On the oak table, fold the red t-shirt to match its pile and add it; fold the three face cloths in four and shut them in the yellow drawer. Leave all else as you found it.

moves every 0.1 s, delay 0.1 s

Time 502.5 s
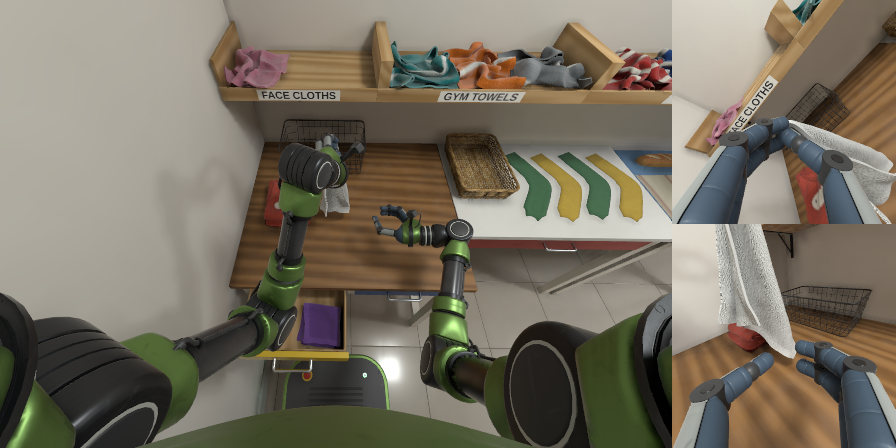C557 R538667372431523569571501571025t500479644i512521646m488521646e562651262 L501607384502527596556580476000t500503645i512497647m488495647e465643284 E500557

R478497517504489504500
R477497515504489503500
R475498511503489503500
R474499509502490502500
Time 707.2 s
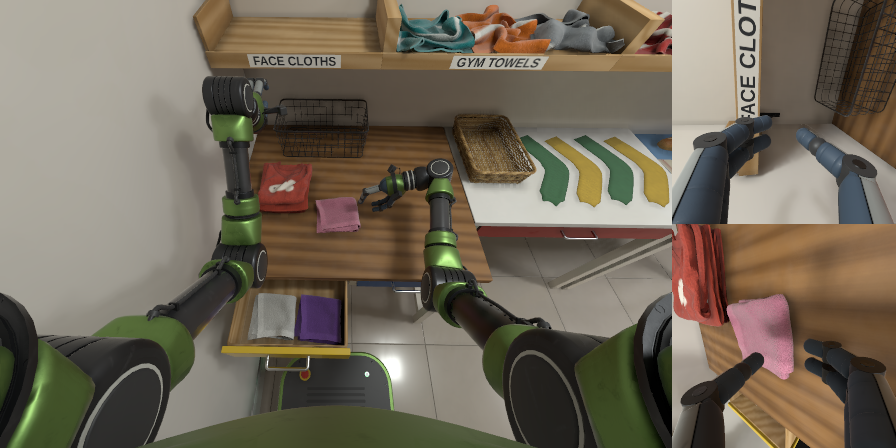C557 R526673380441581505581559507044t500469646i512530646m488530647e560640293 L449599418503522597500598478026t500522646i512479647m488479646e445632307 E500557

R483510496500498501500
R486511497
R488511498500499501500
R490513498
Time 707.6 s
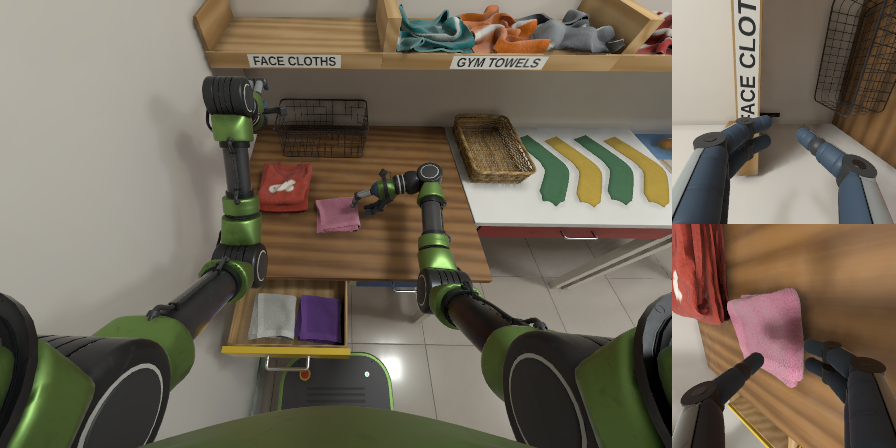C557 R520676379440580503580559509044t500469646i512530646m488530647e558641293 L449599418503522597500598478026t500522646i512479647m488479646e445632307 E500557

R492514499
R495514499
R497510499
R498506499
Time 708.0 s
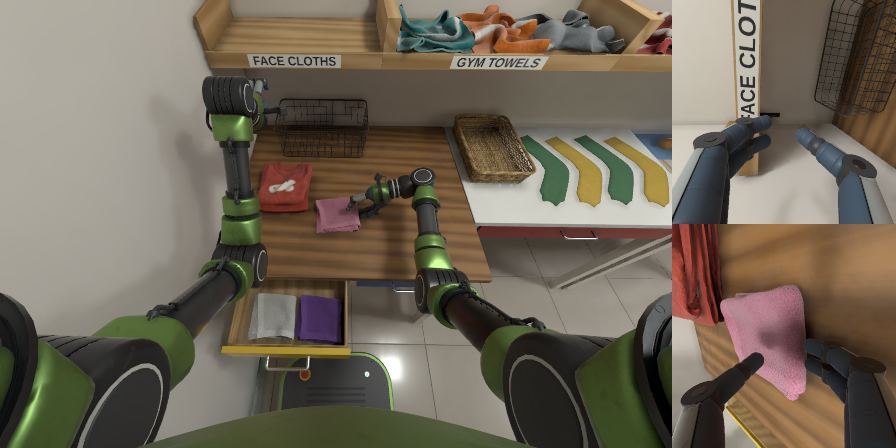C557 R517681379440580503580560509044t500469646i512530646m488530647e557641293 L449599418503522597500598478026t500522646i512479647m488479646e445632307 E500557

hold
hold
hold
R499500499t500504500i500496500m500495500
R498501499t500505500i500495500
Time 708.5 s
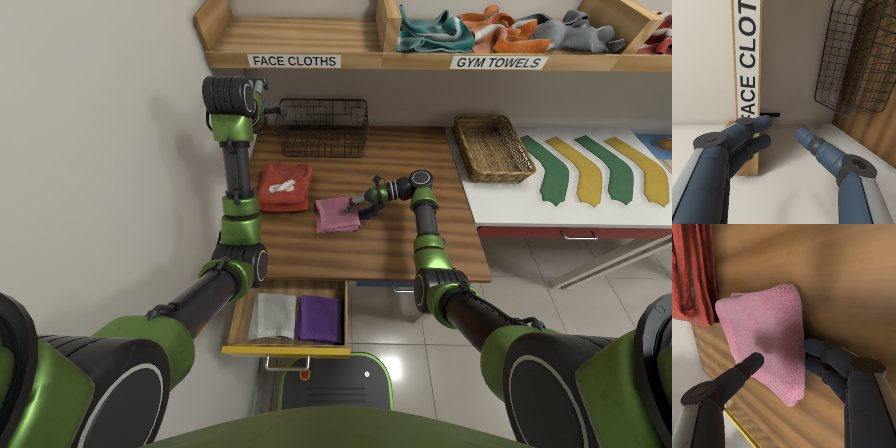C557 R516683379440580503580560509044t500469646i512530646m488530647e557641293 L449599418503522597500598478026t500522646i512479647m488479646e445632307 E500557

R497502499t500505500m500494500
R496502500t500505500i500495500m500494500
R496502500t500505500i500495500m500494500
R496502500t500505500m500494500
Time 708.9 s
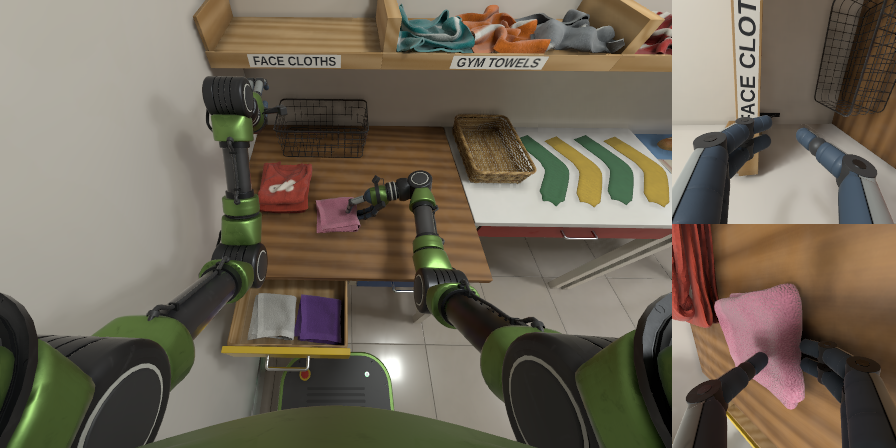C557 R516684380440580503580560509033t500474646i512525646m488524647e557641293 L449599418503522597500598478026t500522646i512479647m488479646e445632307 E500557

R497502499t500505500i500495500m500494500
R497502499t500505500i500495500m500494500
R496502500t500505500m500494500
R496502500t500505500i500495500m500494500
